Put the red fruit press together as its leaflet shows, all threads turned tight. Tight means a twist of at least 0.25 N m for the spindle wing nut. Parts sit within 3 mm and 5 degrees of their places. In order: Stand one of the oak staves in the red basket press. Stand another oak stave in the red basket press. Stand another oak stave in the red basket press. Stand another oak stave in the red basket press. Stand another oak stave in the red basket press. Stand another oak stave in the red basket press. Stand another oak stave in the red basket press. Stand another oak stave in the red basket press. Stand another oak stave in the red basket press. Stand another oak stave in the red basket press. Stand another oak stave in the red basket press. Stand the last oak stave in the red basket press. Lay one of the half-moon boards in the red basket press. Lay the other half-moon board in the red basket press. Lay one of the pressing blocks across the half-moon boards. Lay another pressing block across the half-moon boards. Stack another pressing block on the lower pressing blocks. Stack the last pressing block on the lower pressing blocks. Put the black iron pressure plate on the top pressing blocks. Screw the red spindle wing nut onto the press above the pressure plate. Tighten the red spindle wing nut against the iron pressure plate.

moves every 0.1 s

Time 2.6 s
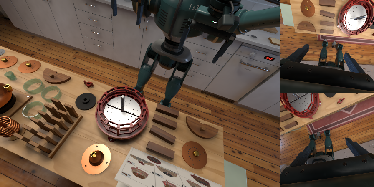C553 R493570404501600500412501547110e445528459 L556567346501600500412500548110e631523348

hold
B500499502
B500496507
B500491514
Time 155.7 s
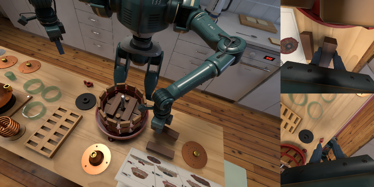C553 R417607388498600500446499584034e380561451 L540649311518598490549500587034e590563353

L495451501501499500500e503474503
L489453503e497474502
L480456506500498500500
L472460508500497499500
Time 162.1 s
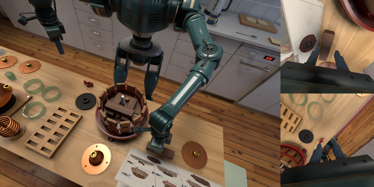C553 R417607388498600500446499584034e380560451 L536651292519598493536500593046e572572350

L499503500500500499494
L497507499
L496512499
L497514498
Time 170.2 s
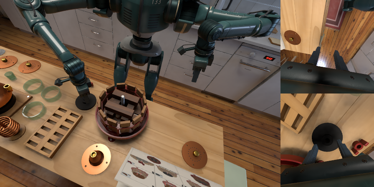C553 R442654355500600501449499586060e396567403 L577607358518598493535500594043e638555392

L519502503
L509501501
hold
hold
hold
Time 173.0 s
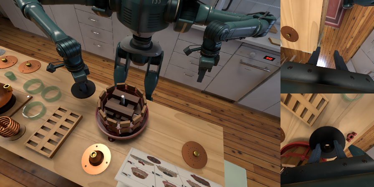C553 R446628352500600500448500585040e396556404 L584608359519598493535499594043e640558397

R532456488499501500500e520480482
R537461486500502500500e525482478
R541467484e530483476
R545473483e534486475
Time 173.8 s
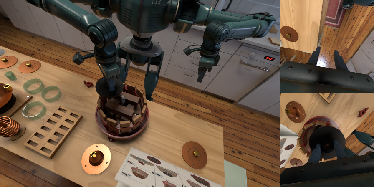C553 R482605337500600500451500587040e424545383 L584608359519598494535499594043e640558397

R540506485e538505484
R525510491499501500500
R510510496
R501506499
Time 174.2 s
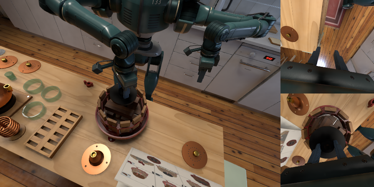C553 R494610332499600500452500588040e436548378 L584608359519598494535499594043e640558397

R500501500
hold
hold
R499502500
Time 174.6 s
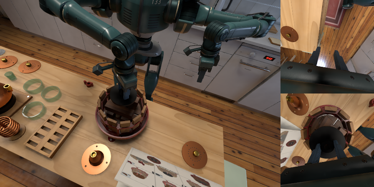C553 R494611332499600499452500588040e436548378 L584608359519598494535499594043e640558397

R498506500500499500500
R498510500
R499513501
R500517501
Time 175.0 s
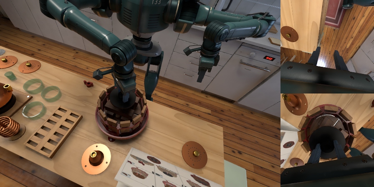C553 R493617332499600500451500587040e435551377 L584608359519598494535499594043e640558397

R500518500
R500515501
R500510501
R500504500
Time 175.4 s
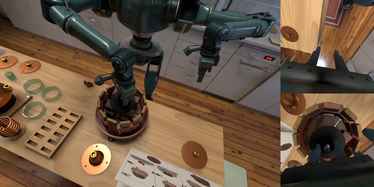C553 R493623332499600500451500587040e435555377 L584608359519598494535499594043e640558397

hold
hold
hold
R500503500500500500512
hold
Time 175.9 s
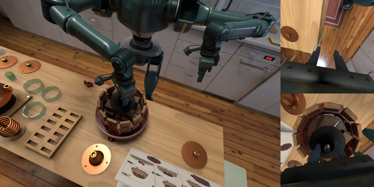C553 R493623332500600499451500587045e435555376 L584608359519598493535500594043e640558397

hold
hold
R499499502
R499493502
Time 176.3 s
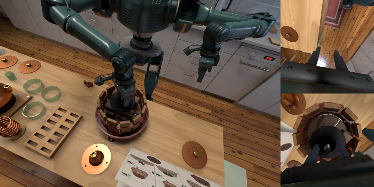C553 R493622332499600500451500587052e436555376 L584608359519598494535499594043e640558397

R498482502500501500500
R497470503500502500500
R490467509500503500500
R480474518500504500500
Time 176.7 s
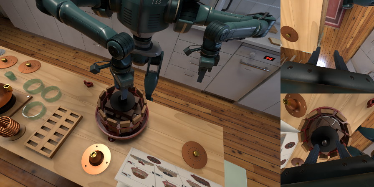C553 R490611336499600499454500589052e432549379 L584608359519598494535499594043e640558397

R472487525500504500500e467485517
R467500530500504500500e462492520
R465510532501505500500e460499522
R464517532501505500500e461505523
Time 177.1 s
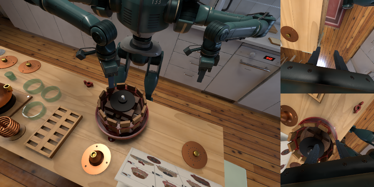C553 R476611349500600499460500592052e416545387 L584608359519598494535499594043e640558397

R466521531500505500500
R466525531501505500500
R467526530501505500500
R468528529500505500500
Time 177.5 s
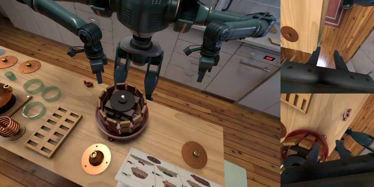C553 R462622363500600500467500595052e401550399 L584608359519598494535499594043e640558397

R469529529500505500500
R470530528501504500500
R470532527501504501500e480514527
R471534527500505500500e482515529
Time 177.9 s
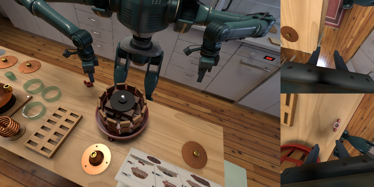C553 R449636375500600500474500597052e391557411 L584608359519598494535499594043e640558397

R473533525500505500500e483516529
R476532522500504500500e487515525
R483527516500503500500
R491520508500502500500
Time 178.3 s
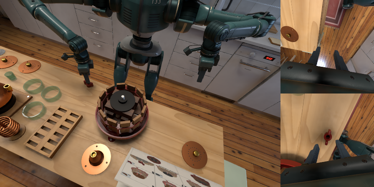C553 R441649384501600500480500598052e385563422 L584608359519598493535500594043e640558397

R496512503
hold
hold
hold
R500500500
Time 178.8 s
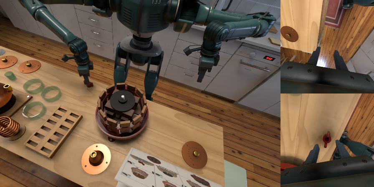C553 R440651384501600500480500598052e384564423 L584608359519598493535499594043e640558397

R500501500500501500500
R499506500501502501500
R497512499501502501500
R498520499500502500500
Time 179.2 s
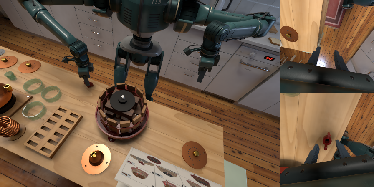C553 R439655384500600501483499598052e385566422 L584608359519598493535499594043e640558397

R499526500
R499523500500501500500
R500515500500500500460
R500508500500500500460
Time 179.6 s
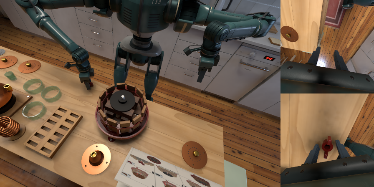C553 R439663384500600501484499599047e386570419 L584608359519598493535499594043e640558397

R500503500500500500460
R500500500500500500460
R500500500500500500467
hold
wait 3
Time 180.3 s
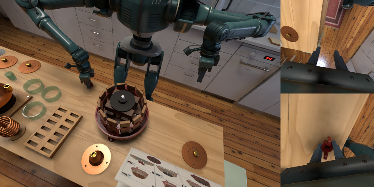C553 R439664384500600501484499599031e386570419 L584608359519598493535499594043e640558397

R500494500
R501486499
R503474497500499500500
R506464494
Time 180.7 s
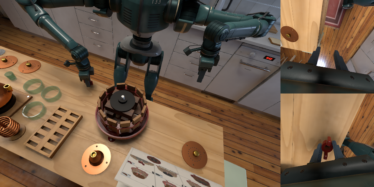C553 R439659384500600501484499599031e386568420 L584608359519598493535499594043e640558397

R513459488500498500500
R519458483
R523460479500498500500
R526462477500498500500
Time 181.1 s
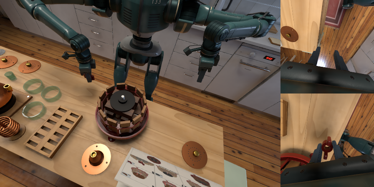C553 R447640377500600500480500598031e388561415 L584608359519598493535499594043e640558397

R529465475500498500500
R530468473500498500500e524482469
R531472472500498500500e526482470
R533473471
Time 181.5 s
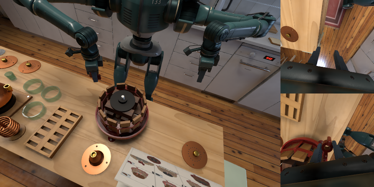C553 R458627366499600501478499597031e398553402 L584608359519598494535499594043e640558397

R533475470500498500500
R534477470
R535480469499498499500
R535481469499498499500
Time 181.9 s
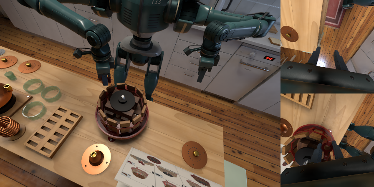C553 R474615351499600501475499597031e412549389 L584608359519598493535499594043e640558397

R536484468500498500500
R536487468500498500500
R533493471499498500500
R527499476499498500500
